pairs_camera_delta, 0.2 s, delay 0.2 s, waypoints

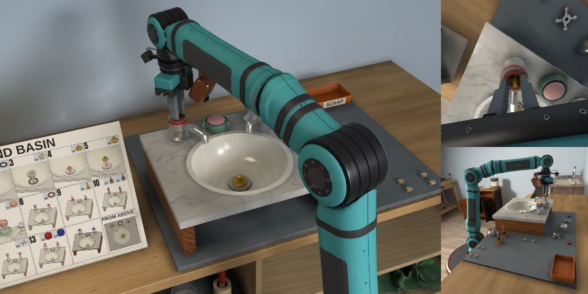R -109 -89 1370, 4 82 58, 41 -54 74, 20. Camera 924, -3 -81 -58

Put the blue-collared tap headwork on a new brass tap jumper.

position x=+9 y=-25 z=-18 rotation rx=+0.0 ry=-0.3 rz=+0.3
